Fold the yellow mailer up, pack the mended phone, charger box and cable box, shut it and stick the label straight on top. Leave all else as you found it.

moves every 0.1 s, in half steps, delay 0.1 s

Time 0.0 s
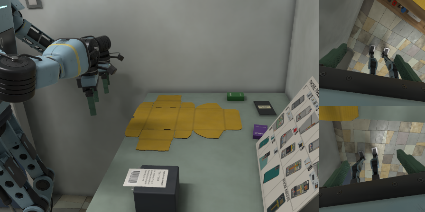C524 R431607491500600500514500401110e405552418 L424622581499600500512500401110e361585619

hold
B502498500
B506494499
B513488497
B519482496
B524477495
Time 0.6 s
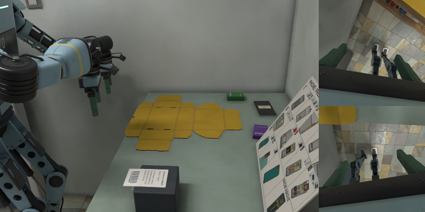C524 R434607487500600500513500401110e408552416 L429622577500600500512500401110e364585617

B529472495
B533469494
B535467493
B536466493
B536465493
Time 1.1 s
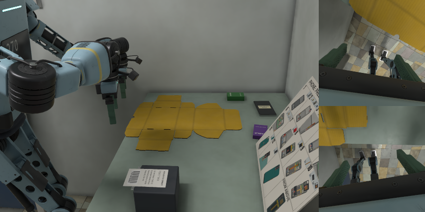C524 R456607468500600500511500401110e428552397 L452622558499600500509500400110e390585599

B535466493
B533468493
B530471494
B526475495
B522479496
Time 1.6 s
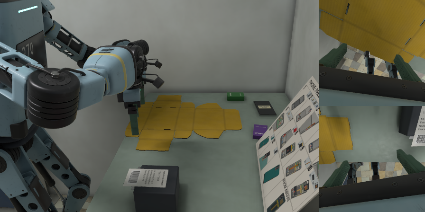C524 R473607451499600500508500400110e442552382 L471622542499600500507500400110e408585585

B516485497
B510491498
hold
hold
hold
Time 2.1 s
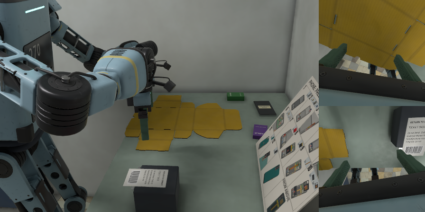C524 R479607445499600500507500400110e449552375 L479622535499600500506500400110e417585578

hold
hold
L517492523501500487470e495482533
L532482549502500473500e486472556
L538478560502500467500e476476556
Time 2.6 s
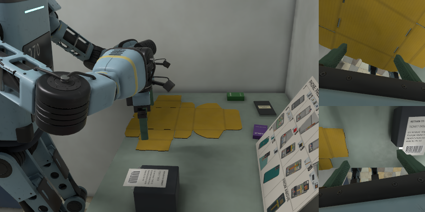C524 R479607445500600500507500400110e449552375 L481621539506600501506500400110e417583581

L541482557500500466500
L543490551502500470500
L540504540503500476500
L538530523500498484500
L533548508499498492500
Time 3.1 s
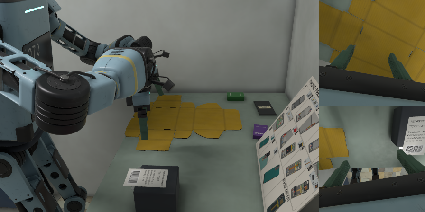C524 R479607445500600500507500400110e449552375 L492619553532595502507500400080e410579592

L520536501
hold
L500500500
hold
hold
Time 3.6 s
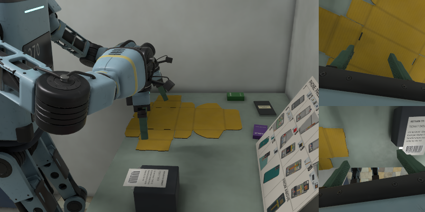C524 R479607445500600500507500400110e449552375 L495625553534594502507500400080e410581590

hold
L501536498
L503568500
L502576501
L503564500
L501548498
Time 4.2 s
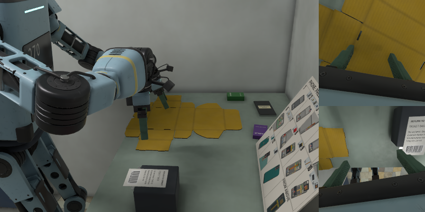C524 R479607445500600500507500400110e449552375 L496639553534594502507500400080e408585586

L498530493
L495514466
L490506436
L487506417
L484506415
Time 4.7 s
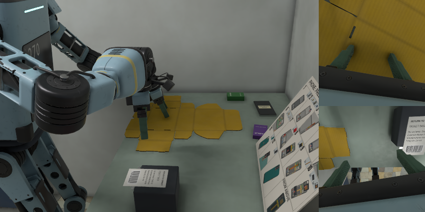C524 R479607446500600500507500400110e449552375 L495643544535594503508500400080e409589580

L486508416499502502500
L487506417e517512456
L487506414
L486506419
L491506450
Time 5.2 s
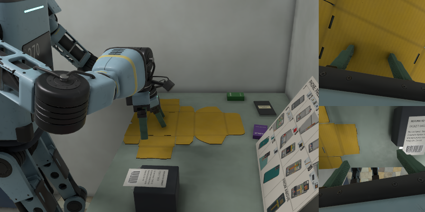C524 R479607445500600500507500400110e449552375 L491643522535594503507500400080e413593568

hold
L498506496
hold
L497506495500502500500
L485506481500510500500
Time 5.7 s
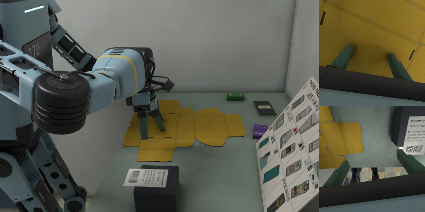C524 R479607445500600500507500400110e449552375 L491643518535594503507500400080e413593566

L471508467499516502500
L477508475500512503500
hold
hold
hold
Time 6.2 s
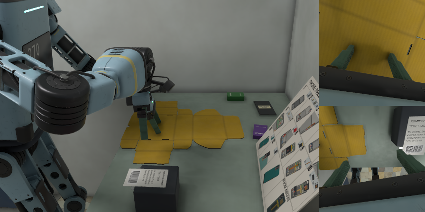C524 R479607445500600500507500400110e449552375 L487643513534594500499500400079e412594566

R480510541506506500460 L497466500500500500465
R458520582508512499460 L495426506500500503500
R450522597508514499460 L494418529498502506500
R450524597511514499460 L483438554496504510500
R450530594511514499472 L477456578497504516500
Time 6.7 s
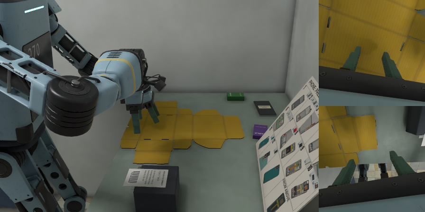C524 R470611462500600506499506400066e451560386 L485630517531595498498499400045e413591572

R455536588508514499500e503536561 L474468588496504520500e487470570
R470556562506510500500e496536544 L471474594496506520500
R484568531e486536522 L470474596494506519500
R492548509503500500500e488524505 L468474594494506519500
R499514502503500500500 L470474593496506520500
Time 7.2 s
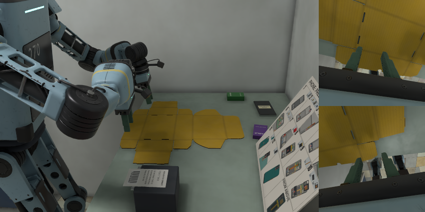C524 R461625479501599511490511401045e450569396 L477621541515599492493493400045e407582591

L468482592496504520500
L472492584494504519500
L481524558497504513500
L492552527
L496542510500500503500
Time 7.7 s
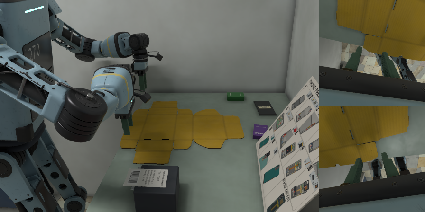C524 R461625479501599512490512401045e449569396 L470620561500599488490488401045e401576600

L500514503
hold
hold
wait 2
R502542507 L502540491
R502578513 L503578484
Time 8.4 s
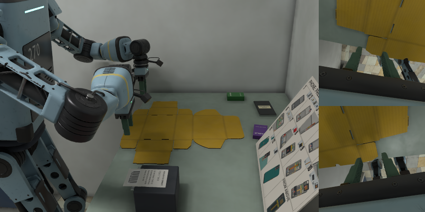C524 R461625479501599512490512401045e449569396 L470625562499599488490488401045e400577600

R502576510 L501578487
R503554505 L504554493
R500540503 L501540496
R499532502 L498532496
R499518507 L498516493
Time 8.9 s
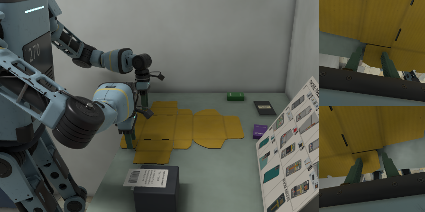C524 R462642481501599512490512401045e446576400 L470642560499599488490488401045e400583594

R501506514 L498504487
R501506520 L499504483
R502502523e505498515 L499500483
R502492523 L499490483
R501480520 L499478483
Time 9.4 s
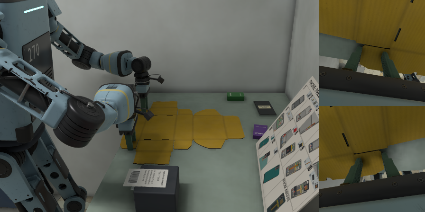C524 R462644483501600510490510401047e446576404 L470644557499599489490489401046e400584593

R502468523 L500470479
R500464527 L497470473
R501466533 L496472468
R501470538508500499500 L495476464492502501500
R503474548523500498507 L494482455479502503500
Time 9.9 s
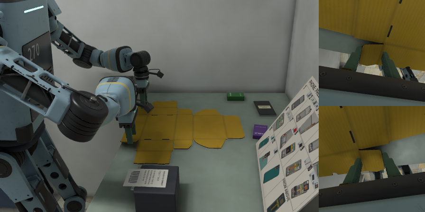C524 R462637485501600509490509401048e448574405 L470636555499600491491491401047e401583594

R505478555538500496500 L493486447464502505500
R504486562546500495500 L493488438455502506500
R506498563546500495500 L493498435455502506500
R504518559537500497500e480528493 L493518441464500505500
R505538549528500498500 L494534449469500505500
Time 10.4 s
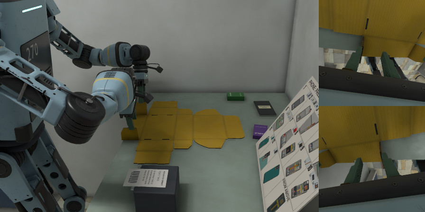C524 R464627498504592538491538408043e446575403 L469627542497593463490463408043e400585592

R504552535524500497500 L495550464473500503500
R508526533525500493500 L503528469474500499500
R503526524520500496500 L500526476482500500500
R500530518514500499500 L497528479486500501500
R501518511508500499500 L499518489
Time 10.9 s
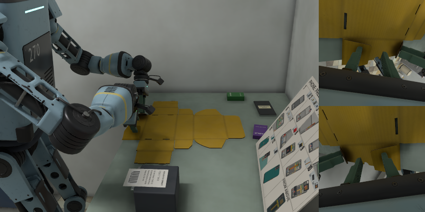C524 R464636507505584554492554416045e441582403 L468636534494584446491446417045e398589587

R500502500 L500502500
R497478482492500501500 L500476518508500499500
R496452465482500503500 L503452537520500499500
R501442456479502503500 L510444543524500497500
R509450453476502503500e533458486 L519452543523500498500
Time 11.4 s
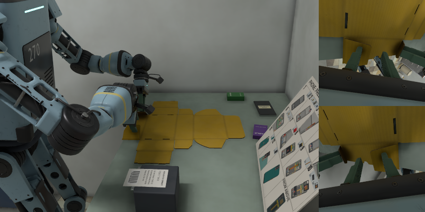C524 R464633504505585552492552415045e442580402 L468633537495586449491449414045e398588589

R528466450476500503500 L538466541523500498500
R543480450478500504500 L554480539520500499500
R532492467486500504500 L537492524511500499500
hold
R498500499
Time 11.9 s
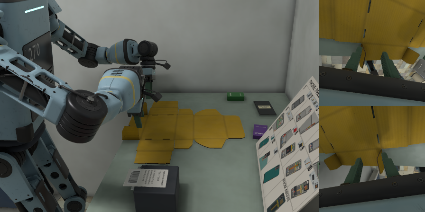C524 R471624492503594535490535407045e449571399 L478624547496594466490465407045e407581591

hold
hold
hold
R500502500 L500504500
R499504502
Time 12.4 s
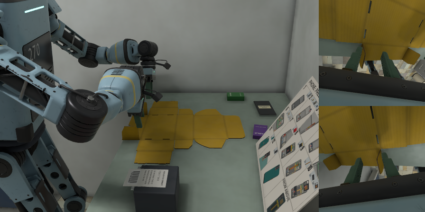C524 R471624492503594534490535407045e449571399 L477624547497594466490466407045e407581591

hold
R500502500
hold
hold
R540518482491500498500 L542518510508498497500
R578534465484500494500 L584534520515498492500
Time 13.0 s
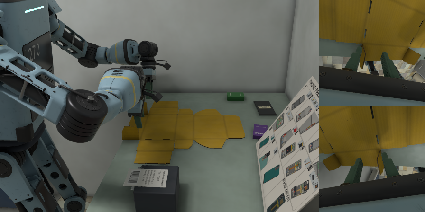C524 R474626491504595532491532406045e449571400 L481626548498595468490468406045e410581590

R594540459483502496500 L601540521516498490500
R594540459483502496500 L601540524516498490500
R591538460482502493500e518482534 L598536524518496489500
R585536463482500493500 L594534523518496489500
R569534470487500494500 L576534519514498491500
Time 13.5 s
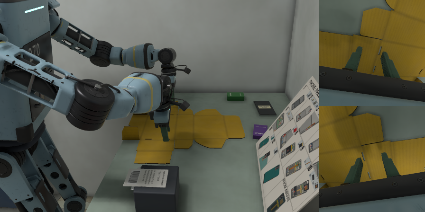C524 R498636481509598517491518402045e453567406 L505636553505598481490482402045e425578579

R547532480490502496500 L555532513509498492500
R525532490 L529532506
R508528499 L510528501503500497500
R500518506 L500518494
R499508513 L498506487
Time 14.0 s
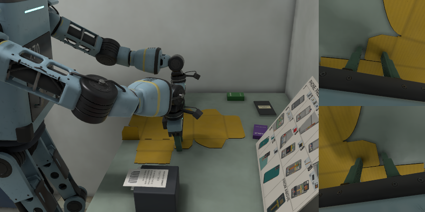C524 R507644477511599511490512401045e453567415 L514644555509599487490488401045e435574569

R500508521 L500504484
R502506525 L500502484
R500496527 L500492484
R500482524 L501480487
R500470524 L500468482
